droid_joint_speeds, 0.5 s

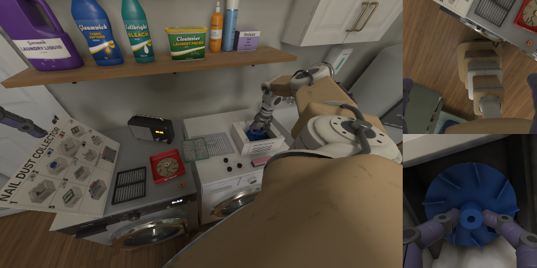R joints 90 76 -126 49 -60 23 32, 248 -708 88, 1 0 -100, 79 61 1, 19, tips 0 -17 146, 0 19 146. L joints 156 -10 -147 72 -34 80 -89, 399 95 486, 0 0 -100, 0 -100 0, 126, tips 0 75 146, 0 -74 147. Torso joints 622. Base. Head -45 44. Camera 74 -62 645, 51 -51 -70, -71 -71 0

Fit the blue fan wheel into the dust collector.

[-0.17, -0.06, 0.01, -0.06, 0.15, 0.08, 0.07, 0.97, 0.000, 0.000, 0.000, 0.000, 0.000, 0.000, 0.00, 0.00, 0.00, 0.00, 0.00, 0.00, 0.00, 0.00, 0.000, 0.000, 0.000, 0.000, 0.000, 0.000, 0.000, 0.000, 0.000, 0.000, 0.00, 0.00]
